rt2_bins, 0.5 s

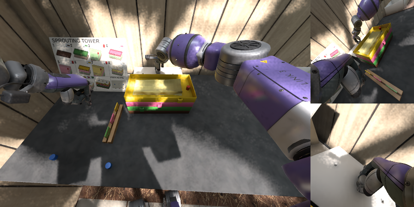R 737 -156 82, 3 0 -100, 99 -12 3, 14, tips 15 31 124, 24 61 125, 7 61 125, -10 42 56. L 450 172 191, -1 3 -100, -74 67 3, 0, tips 21 -44 80, 18 -47 124, 6 -44 74, -10 -41 67. Base. Camera 170 -16 480, 61 -13 -78, -21 -98 0

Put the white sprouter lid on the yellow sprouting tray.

0 128 125 165 128 128 128 255 128 128 128 128 128 128 128 128 128 128 128 128 128 128 128 128 128 128 255 128 128 128 128 128 128 128 128 128 128 128 128 128 128 128
